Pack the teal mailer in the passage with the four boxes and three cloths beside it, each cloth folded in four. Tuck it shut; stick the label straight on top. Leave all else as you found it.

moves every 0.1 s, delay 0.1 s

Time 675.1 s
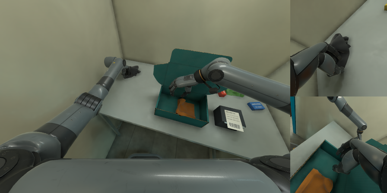C555 R547610333500600500404500528036t517521623i526573624m506573625r485573621e627555260 L459646410499600499459499409026t517474624i525432625m506432625r486432621e442589302 E500554

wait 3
L500505499
hold
Lt501500500
hold
hold
Lt500495500i500504500m500505500r500505500
hold
Li500504500m500505500r500505500
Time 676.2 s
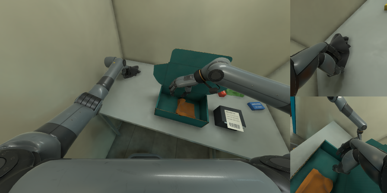C555 R547610333500600500404500528036t517521623i526573624m506573625r485573621e627555260 L459646411499600499459499409023t516474624i525434625m506434625r486434621e442589302 E500554

Lt501494500i500505500m500505500r500505500
Lm500505500r500505500
Lt501494500i500505500m500505500r500505500
Lt501493500i500505500m500505500r500505500
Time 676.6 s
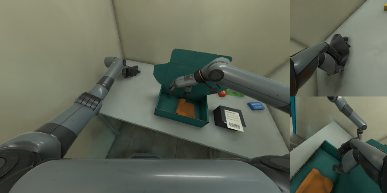C554 R547610333500600500404500528036t517521623i526573624m506573625r485573621e627555260 L459646411499600499459499409014t516471624i525439625m506440625r486440621e442589302 E500554

Lt500493499i500505500m500505500r500505500
Lt500492499i500505500m500505500r500505500
Lt500492499i500505500m500505500r500505500
Li499505500m500505500r500505500
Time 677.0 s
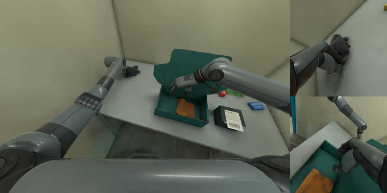C555 R547610333500600500404500528036t517521623i526573624m506573625r485573621e627555260 L459646411499600499459499409002t516464624i524445625m506446625r487446621e442589302 E500554

Lt501495500i499505500m500505500r500505500
Lt501494500i499506499m500505500r500504500
Lt501496499i500503499m500501499
Lt502483494i499510496m500506497
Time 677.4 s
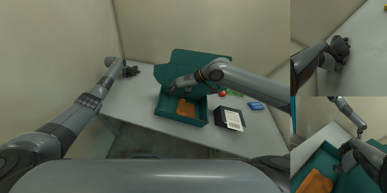C555 R547610333500600500404500528036t517521623i526573624m506573625r485573621e627555260 L459646411499600499459499409000t516462625i524448625m506450626r487452621e442589302 E500554

Lt504470487i499518492m500510495
Lt506461480i498522489m500512494
Lt507465482
Lt507469483i499517491
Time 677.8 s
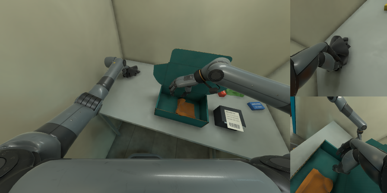C555 R547610333500600500404500528036t517521623i526573624m506573625r485573621e627555260 L459646411499600499459499409000t514455622i523455623m506453624r487452621e442589302 E500554

hold
hold
L499505500
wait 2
L499500498
L498495497
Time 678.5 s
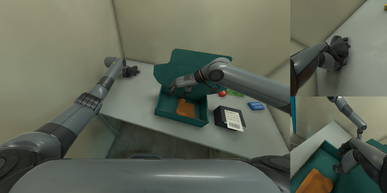C555 R547610333500600500404500528036t517521623i526573624m506573625r485573621e627555260 L459646411499600499459499409000t514454622i523454623m506451625r487452621e442589302 E500554

L498492497
L498488495
L499483492
L499480488
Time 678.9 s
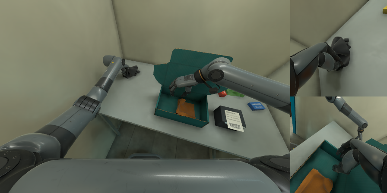C555 R547610333500600500404500528036t517521623i526573624m506573625r485573621e627555259 L459642408500600499459499409000t514454622i523454623m506450626r487452621e439591300 E500554

L500479487
L500480487500501500500t503504502i500495501m500499499r500496500
L500480487
L499481488t503501501
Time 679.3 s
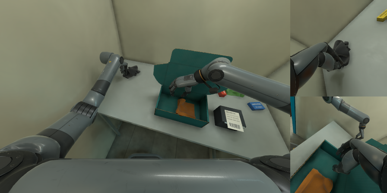C555 R547610333500600500404500528036t517521623i526573624m506573625r485573621e627555259 L459633403499600500458499409000t514455623i524452624m506449626r487451621e436596295 E500554

L500487493t502495498i500502499m500502499r500499500
L500496497t502497498i500502499m500501499
Lt501501499i500499500m500500499
Lt501502500m500500499
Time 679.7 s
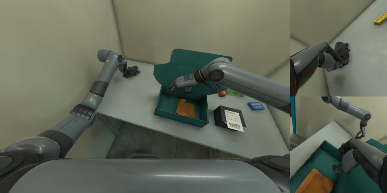C555 R547610333500600500404500528036t517521623i526573624m506573625r485573621e627555259 L458629400499600499458499409000t514455622i524450624m506448625r487449621e434598294 E500554

Lt501501500
Lt501501500m500500501
Li500498501
Lt500502499
L501500501m500499500
hold
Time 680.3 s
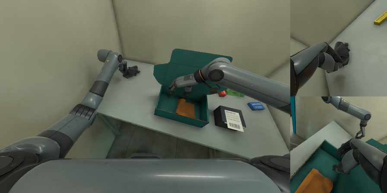C555 R547610333500600500404500528036t517521623i526573624m506573625r485573621e627555259 L458629400499600499458499409000t514457621i524448625m506447626r487449621e434598294 E500554

hold
hold
L500503503
L500506506t500502501i500498500m500499500r500498500
L500507507t500509501i501491501m500493500r499493500
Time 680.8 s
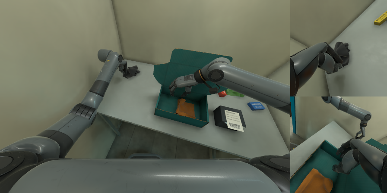C555 R547610333500600500404500528036t517521623i526573624m506573625r485573621e627555259 L459630401499600499458499409000t514458621i524448625m506446626r487449621e434597294 E500554

L500507507
L500506507t501512501i501489500m500490500r499492500
L500506507t501505501i500496500m500496500
L500506507t501508501i501493500m500493500r499492500
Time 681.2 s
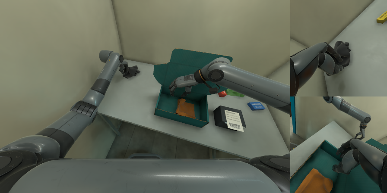C555 R547610333500600500404500528036t517521623i526573624m506573625r485573621e627555259 L459633404499600499458499409011t514467622i525439626m506439625r486441621e436595296 E500554

L500507507t501503501i500497500m500497500r500495500
L500507507t501508500i501493499m500492499r499491500
L500506507t501507500i501493499m500493499r499492500
L500509506
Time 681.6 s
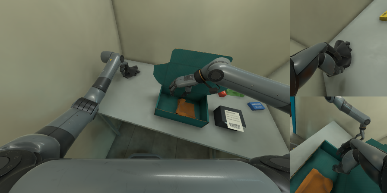C555 R547610333500600500404500528036t517521623i526573624m506573625r485573621e627555259 L459636407500600499458499409024t516474623i525433625m506433625r486434621e437592299 E500554

L500512505t501503501i500498500m500498500
L501512504
L500512504
L500507503
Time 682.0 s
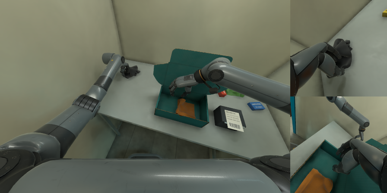C555 R547610333500600500404500528036t517521623i526573624m506573625r485573621e627555259 L459640409499600499458499409035t517480624i526427625m506427625r485427621e439590301 E500554

hold
hold
hold
hold
L499507500
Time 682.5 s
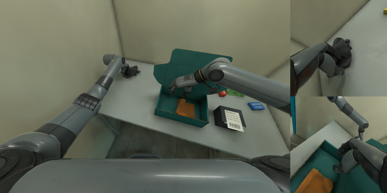C555 R547610333500600500404500528036t517521623i526573624m506573625r485573621e627555259 L459642410499600499458499409035t517480624i526428625m506428625r485427621e440589301 E500554

L500514500
L500512500
L500506500
L500504500
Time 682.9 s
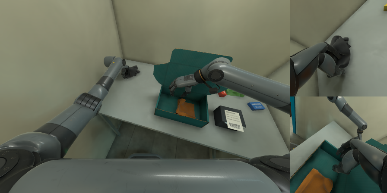C555 R547610333500600500404500528036t517521623i526573624m506573625r485573621e627555259 L459646410499600499458499409035t517480624i526428625m506428625r485427621e441589302 E500554

L501504499t500499500
hold
L500505500
hold
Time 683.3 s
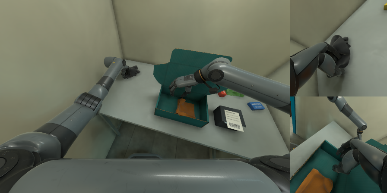C555 R547610333500600500404500528036t517521623i526573624m506573625r485573621e627555260 L459646411499600499458499409035t516479624i526428625m506428625r485427621e441589302 E500554

Lt501499499i500499500
hold
hold
Lt500497500i500502500m500502500r500503500
L500504499t500496500i500504500m500504500r500505500
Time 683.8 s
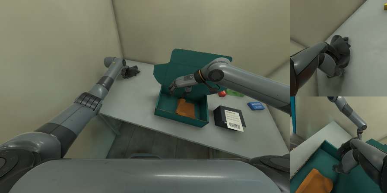C555 R547610333500600500404500528036t517521623i526573624m506573625r485573621e627555260 L459646411499600500458499409034t517479623i526428624m506428624r485427621e441589302 E500554

Lm500504500
Lt500496500i500504500m500505500r500505500
Lt500496500i500504500m500504500r500505500
Li500504500m500504500r500505500
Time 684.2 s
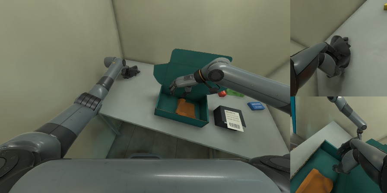C555 R547610333500600500404500528036t517521623i526573624m506573625r485573621e627555260 L459646411499600500458499409029t517477623i525432624m506432624r486432621e441589302 E500554

Lt500496500i500504500m500505500r500505500
Lt500495500i500504500r500505500
Lt500495500i500504500m500505500r500505500
Lt500494500i500504500m500505500r500505500
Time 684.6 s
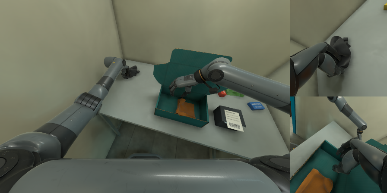C555 R547610333500600500404500528036t517521623i526573624m506573625r485573621e627555260 L459646411499600499458499409022t517476624i525437624m506438624r486439621e441589302 E500554

Lt500493500i500504500m500505500r500505500
Lt500493500i500505500m500505500r500505500
Lt500492499i500505500m500505500r500505500
Lt501491499i500505500m500505500r501506500
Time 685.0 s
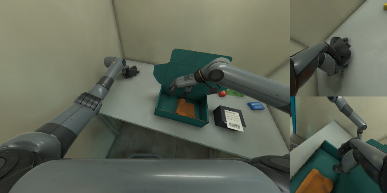C554 R547610333500600500404500528036t517521623i526573624m506573625r485573621e627555260 L459646411499600499458499409013t516473624i525442625m506444625r487445621e441589302 E500554

Li500505500m500505500r501506500
Lt501493500i500505500m500505500
Lt500494500i500505500m500505500
Lt500494500i500505499m500503500
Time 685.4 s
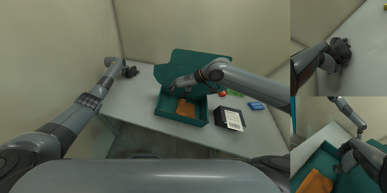C555 R547610333500600500404500528036t517521623i526573624m506573625r485573621e627555260 L459646411499600499458499409001t517466624i524447625m506450625r487451621e441588302 E500554

Lt500492500
Lt500491499
Lt500489498
Lt501487496i500504499m500504498
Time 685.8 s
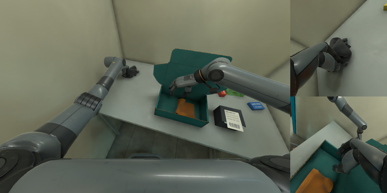C554 R547610333500600500404500528036t517521623i526573624m506573625r485573621e627555260 L459646411499600499458499409000t516464625i524451624m506451626r487452621e441589302 E500554

Lt503475490i499511496m500508496
Lt505464482i499518491m500511493
Lt506463480i498519490m500512493
Lt506465481
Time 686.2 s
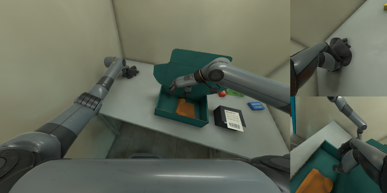C555 R547610333500600500404500528036t517521623i526573624m506573625r485573621e627555260 L459646411499600499458499409000t516458624i524452624m506452625r487452621e441589302 E500554

hold
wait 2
L499500499
L499495498
L499490498
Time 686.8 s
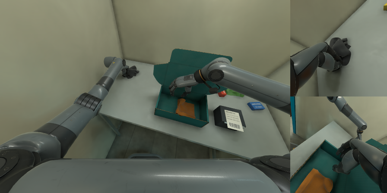C555 R547610333500600500404500528036t517521623i526573624m506573625r485573621e627555259 L459646410499600499458499409000t515457623i524451624m506451625r487452621e441589302 E500554

L499488497
L499489497
L499489498t507468483
L499493499
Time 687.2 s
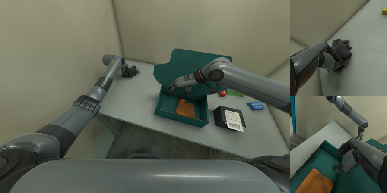C555 R547610333500600500404500528036t517521623i526573624m506573625r485573621e627555259 L459641409499600499458499409000t515456623i524451624m506451625r487452621e439591300 E500554

hold
hold
hold
L501487496
L501475492
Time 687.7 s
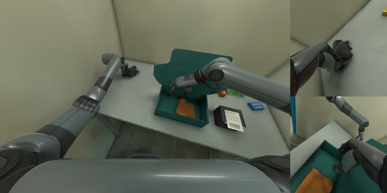C555 R547610333500600500404500528036t517521623i526573624m506573625r485573621e627555259 L458640409499600499458499409000t515456623i524451625m506451625r487452621e439591300 E500554

L500469490
L499470489
L500469490
L500470490
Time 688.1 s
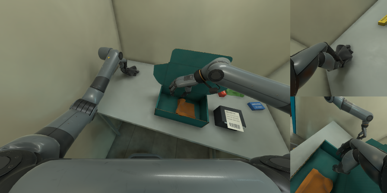C555 R547610333500600500404500528036t517521623i526573624m506573625r485573621e627555259 L458627405499600500458499409000t515455623i524451625m506451625r487452621e436594297 E500554

L500471489
L500471488
L500471487502499499500
L500472485505498497500
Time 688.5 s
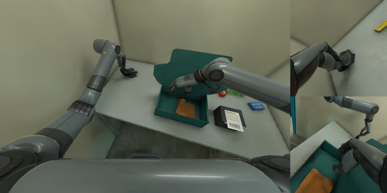C555 R547610333500600500404500528036t517521623i526573624m506573625r485573621e627555259 L459614400500600500459500409000t515455623i524451625m506451625r487452621e433594296 E500554

L499473483507497497500
L499472482508497497500
L500473482507497497500
L500474483506497497500
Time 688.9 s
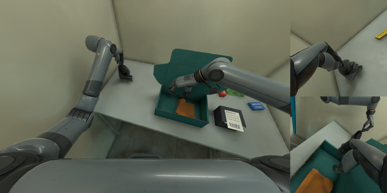C555 R547610333500600500404500528036t517521623i526573624m506573625r485573621e627555259 L459602393504599511463512408000t515456623i524451625m506451625r487452621e431600291 E500554

L500474483507497497500
L500474483507497497500
L500474483507497497500
L500474483507497497500
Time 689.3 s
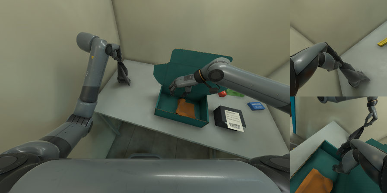C555 R547610333500600500404500528036t517521623i526573624m506573625r485573621e627555259 L459590386507597522468524408000t515455623i524451625m506451625r487452621e430604286 E500554

L499477484507497497500
L499480486506498498500
L500486491504499499500
L500492495
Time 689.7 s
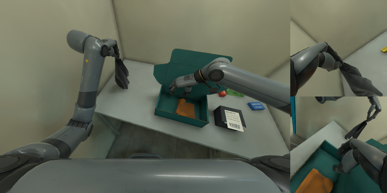C555 R547610333500600500404500528036t517521623i526573624m506573625r485573621e627555259 L459580380510594533473534410000t515455623i524451625m506451625r487452621e430606283 E500554

L501496498
hold
L500500500
hold
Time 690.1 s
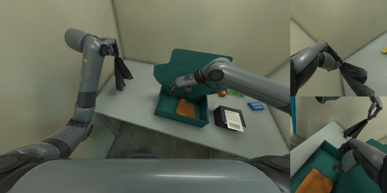C555 R547610333500600500404500528036t517521623i526573624m506573625r485573621e627555259 L459579379510594533473534410000t515456623i524451625m506451625r487452621e430606283 E500554

hold
hold
hold
hold
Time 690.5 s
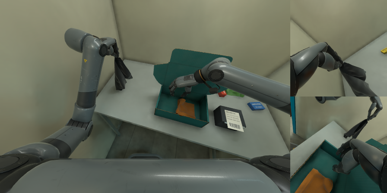C555 R547610333500600500404500528036t517521623i526573624m506573625r485573621e627555259 L459579379510594533473534410000t515456623i524451625m506451625r487452621e430606283 E500554

R500496500 L500496500
R500488500e500490500 L500488500e500490501
R500480500e500481500 L500480500e500481501
R500474499e500476500 L500474499e500476502
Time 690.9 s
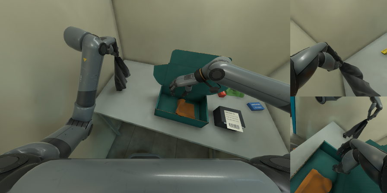C555 R547609333500600500404500528036t517521623i526573624m506573625r485573621e627556259 L459578379510594533473534410000t515455623i524451625m506451625r487452621e430607283 E500554

R500474499e500477500 L500474499e500477502
R500476500e500478501 L500476500e500478501
R500480500e500479501 L500479500e500479500
R500480500e500480500 L500480500e500480499
